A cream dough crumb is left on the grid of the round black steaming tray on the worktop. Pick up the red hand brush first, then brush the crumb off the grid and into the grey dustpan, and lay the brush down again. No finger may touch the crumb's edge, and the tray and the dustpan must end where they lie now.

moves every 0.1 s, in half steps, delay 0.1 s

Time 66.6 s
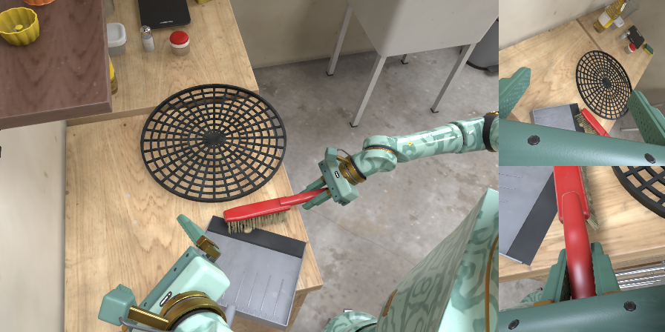C557 R538728371428566480476503597022e649689396 L470635303457554573565463566110e493644202

R509492424501486496500
R508490426502486492500
R504478449502488494500
R497462489501492498500
R490448520
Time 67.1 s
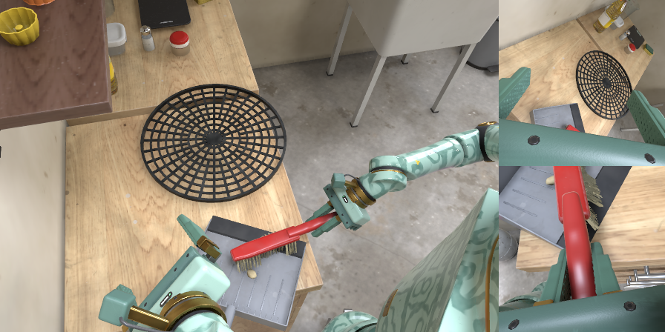C557 R541725353433569473466503594022e646693394 L470635303457554573565463566110e493644202

R488446534497498503500
R490456528
R494476515
hold
hold
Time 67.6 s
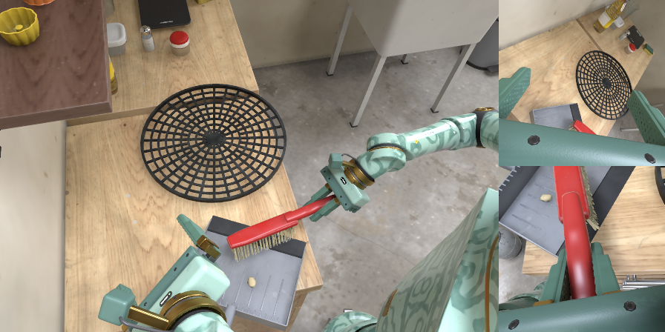C557 R538715359433569471463504593022e642688400 L470635303457554573565463566110e493643202

R474492505501502502500
R442488513
R412484519501504502500
R398484523501506504500
R392486524501508504500
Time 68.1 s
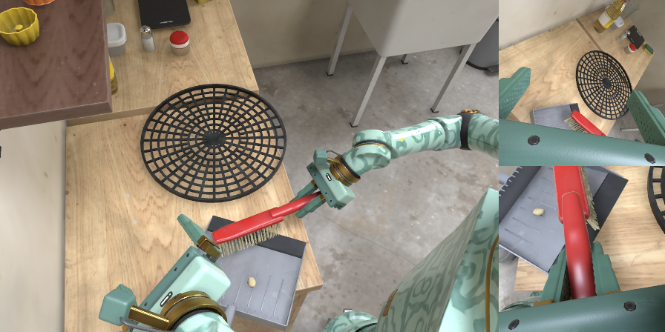C557 R528713361433569473465503594022e632691399 L470635303457554573565463566110e493643202

R389492525501508504500
R389498525501508504500
R389504525501508504500
R391506526501508502500
R389504525501508502500
